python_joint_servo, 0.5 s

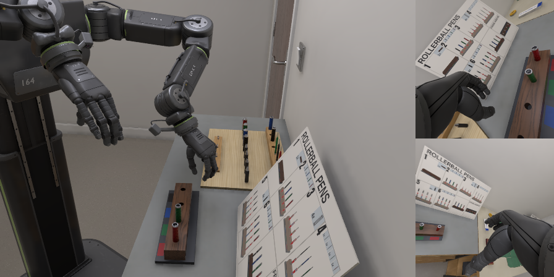R joints 124 46 -113 119 75 -69 76, 510 -148 349, 0 0 -100, 100 0 0, 81, tips 13 -10 103, 18 89 104, 3 90 105, -11 90 102, -24 88 86. L joints 87 37 -112 107 40 -65 89, 536 123 122, -1 4 -100, -100 -2 1, 24, tips 12 -21 104, 20 -58 105, 5 -57 105, -9 -34 54, -18 -33 49. Torso joints 800. Base. Camera 977 -480 616, -51 73 -46, 81 58 2
right.servo_j([2.165, 0.811, -1.978, 2.078, 1.310, -1.204, 1.325])
right.gripper.move(0.081)
right.move_thumb(0.013, -0.010, 0.103)
right.move_index(0.018, 0.089, 0.104)
right.move_middle(0.003, 0.090, 0.105)
right.move_ring(-0.011, 0.090, 0.102)
right.move_little(-0.024, 0.088, 0.086)
left.servo_j([1.514, 0.649, -1.952, 1.870, 0.700, -1.129, 1.553])
left.gripper.move(0.024)
left.move_thumb(0.012, -0.021, 0.104)
left.move_index(0.020, -0.058, 0.105)
left.move_middle(0.005, -0.057, 0.105)
left.move_ring(-0.009, -0.034, 0.054)
left.move_little(-0.018, -0.033, 0.049)
torso.move(0.800)
base.move(0.000, 0.000, 0.000)

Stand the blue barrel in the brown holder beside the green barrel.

right.servo_j([2.162, 0.811, -1.981, 2.079, 1.305, -1.202, 1.328])
left.servo_j([1.560, 0.992, -2.020, 1.954, 0.672, -1.023, 1.485])
left.gripper.move(0.023)
left.move_thumb(0.012, -0.021, 0.105)
left.move_ring(-0.009, -0.034, 0.055)
left.move_little(-0.018, -0.033, 0.050)
torso.move(0.802)
